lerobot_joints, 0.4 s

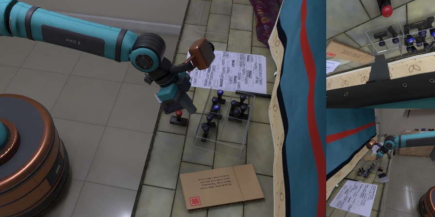R joints -43 18 79 -7 46 12, 741 613 978, 49 34 -80, -57 82 0, 0. Camera 1224 194 1750, -53 35 -77, 56 83 -1
{"j1.pos": -43.3, "j2.pos": 18.4, "j3.pos": 79.3, "j4.pos": -7.3, "j5.pos": 46.1, "j6.pos": 12.0, "grip.pos": 0}

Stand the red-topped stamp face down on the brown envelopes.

{"j1.pos": -43.1, "j2.pos": 17.5, "j3.pos": 81.3, "j4.pos": -4.7, "j5.pos": 44.6, "j6.pos": 7.5, "grip.pos": 15}
